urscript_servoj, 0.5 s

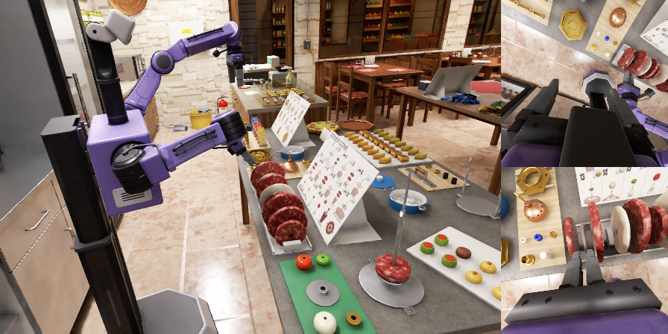R joints 105 0 72 87 44 96 76, 532 71 156, 53 -14 -84, -25 -97 0, 13. L joints 146 11 7 44 32 -127 43, 577 318 457, 0 0 -100, 0 -100 0, 94. Torso joints 696. Base. Camera 85 -1065 693, 33 85 -42, 92 -39 -6
servoj([1.8291, 0.0000, 1.2627, 1.5257, 0.7607, 1.6800, 1.3210]) # right
rq_move(221) # right
servoj([2.5407, 0.1876, 0.1308, 0.7750, 0.5533, -2.2157, 0.7419]) # left
rq_move(0) # left
set_torso([0.696])
set_base([0.000, 0.000, 0.0000])

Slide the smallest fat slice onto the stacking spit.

servoj([1.7018, -0.0159, 1.2056, 1.3919, 0.7115, 1.5610, 1.3206]) # right
servoj([2.5419, 0.1880, 0.1305, 0.7767, 0.5526, -2.2148, 0.7413]) # left
set_base([0.000, 0.000, -0.0001])
